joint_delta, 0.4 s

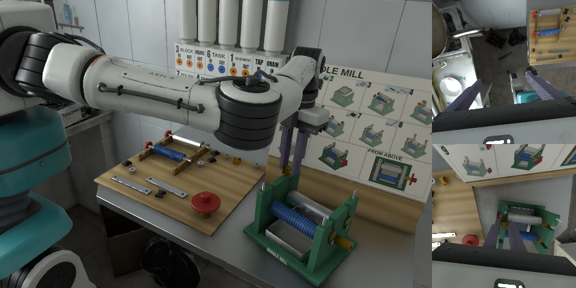R joints 55 80 -53 86 -96 92 22, 413 -547 168, 0 0 -100, -32 -95 0, 24. L joints 132 55 -95 116 -55 105 -115, 331 230 406, 0 0 -100, 0 -100 0, 128. Torso joints 401. Base. Camera -250 -695 578, 77 42 -47, 49 -87 2

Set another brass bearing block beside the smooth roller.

R462494483491496444498476 B500500500
